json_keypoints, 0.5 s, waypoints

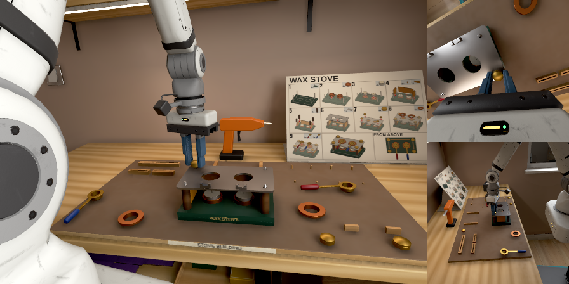R 507 35 106, 0 0 -100, 17 98 0, 24. Base. Camera -13 -204 329, 90 33 -30, 32 -94 -6
{"arm": {"points": [506.7, 35.3, 225.6, 502.9, 13.3, 105.7, 510.5, 56.4, 105.5]}, "base": [0.0, 0.0, 0.000]}

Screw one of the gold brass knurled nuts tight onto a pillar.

{"arm": {"points": [506.9, 35.0, 225.2, 499.2, 28.0, 105.3, 514.1, 41.5, 105.2]}, "base": [-0.1, 0.0, 0.000]}
